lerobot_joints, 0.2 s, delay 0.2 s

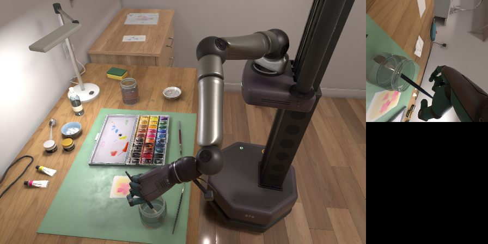R joints -52 78 53 58 54 -73 -141, 418 625 878, 76 -35 -55, 42 91 0, 30, tips 15 16 108, 16 78 108, 6 44 74, -10 40 66, -22 39 59. Torso joints 650. Camera 193 1022 1518, 17 -73 -67, -97 -22 0
{"j1.pos": -51.9, "j2.pos": 77.8, "j3.pos": 53.5, "j4.pos": 57.6, "j5.pos": 54.0, "j6.pos": -73.5, "j7.pos": -141.4, "grip.pos": 32, "thumb_x.pos": 15.3, "thumb_y.pos": 15.9, "thumb_z.pos": 107.7, "index_x.pos": 15.8, "index_y.pos": 78.5, "index_z.pos": 107.8, "middle_x.pos": 6.5, "middle_y.pos": 43.9, "middle_z.pos": 73.8, "ring_x.pos": -10.2, "ring_y.pos": 40.2, "ring_z.pos": 66.4, "little_x.pos": -21.7, "little_y.pos": 39.3, "little_z.pos": 59.1, "t1.pos": 650.3}

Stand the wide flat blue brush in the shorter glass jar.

{"j1.pos": -55.3, "j2.pos": 74.0, "j3.pos": 55.6, "j4.pos": 56.2, "j5.pos": 57.6, "j6.pos": -77.3, "j7.pos": -145.2, "grip.pos": 32, "thumb_x.pos": 15.0, "thumb_y.pos": 15.4, "thumb_z.pos": 107.2, "index_x.pos": 15.5, "index_y.pos": 78.8, "index_z.pos": 107.7, "middle_x.pos": 6.5, "middle_y.pos": 43.8, "middle_z.pos": 73.5, "ring_x.pos": -10.3, "ring_y.pos": 40.2, "ring_z.pos": 65.7, "little_x.pos": -21.3, "little_y.pos": 38.9, "little_z.pos": 58.9, "t1.pos": 650.4}
